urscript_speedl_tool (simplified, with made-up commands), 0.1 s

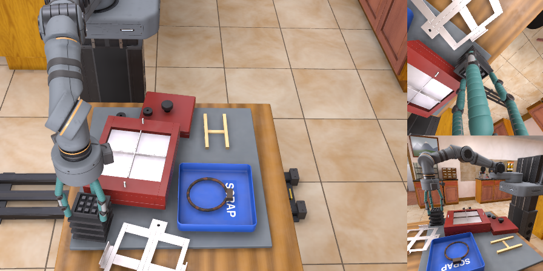R -226 928 631, 0 100 0, -11 0 -99, 80. Base. Camera 1895, 3 73 68, 100 -5 0

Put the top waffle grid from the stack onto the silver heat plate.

speedl(in_tool([0.000, 0.000, 0.000, 0.00, 0.00, 0.00]), a=5)
rq_move(137)
set_base([0.000, 0.000, 0.00])
